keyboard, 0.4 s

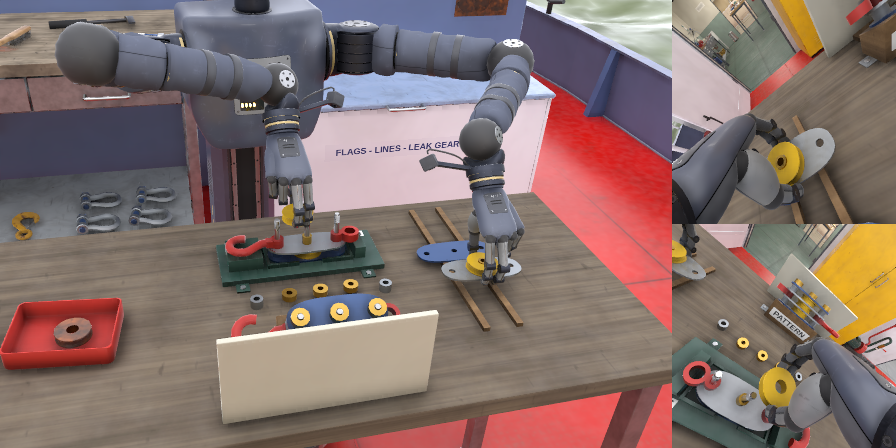R -44 614 1001, 0 100 0, 26 0 -97, 48, tips 16 15 124, 24 78 126, 6 78 125, -10 42 56, -22 41 51. L 282 678 940, 0 100 -2, -25 2 97, 54, tips 15 -11 125, 24 -80 125, 6 -80 125, -10 -43 56, -22 -42 51. Base. Camera 734, 2 54 84, 100 -4 0

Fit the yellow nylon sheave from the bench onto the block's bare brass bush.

R> d10 f2 w14 x14 L> x15
